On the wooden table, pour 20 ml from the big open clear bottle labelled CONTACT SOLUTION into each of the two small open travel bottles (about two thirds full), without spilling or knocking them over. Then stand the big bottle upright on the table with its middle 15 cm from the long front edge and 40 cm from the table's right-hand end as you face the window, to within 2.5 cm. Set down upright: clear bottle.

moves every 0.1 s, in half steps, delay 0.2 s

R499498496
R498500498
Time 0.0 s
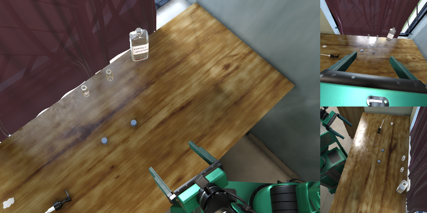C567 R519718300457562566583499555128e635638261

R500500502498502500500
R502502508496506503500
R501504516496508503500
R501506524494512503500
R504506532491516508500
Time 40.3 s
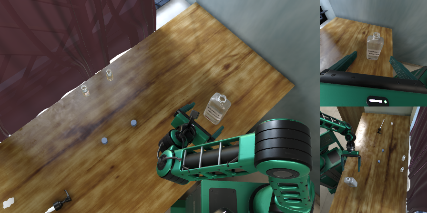C567 R558767351552564556573500432128e570648283

hold
hold
hold
hold
hold
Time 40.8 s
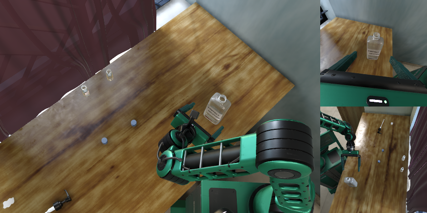C567 R558767351552564556573500432128e570648283

hold
hold
hold
hold
hold
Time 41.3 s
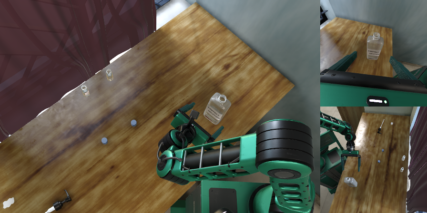C567 R558767351552564556573500432128e570648283

hold
hold
hold
hold
hold
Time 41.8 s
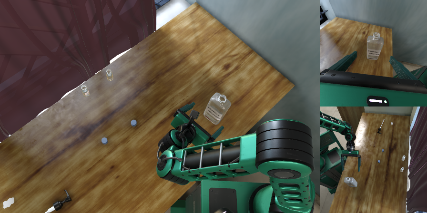C567 R558767351552564556573500432128e570648283

done
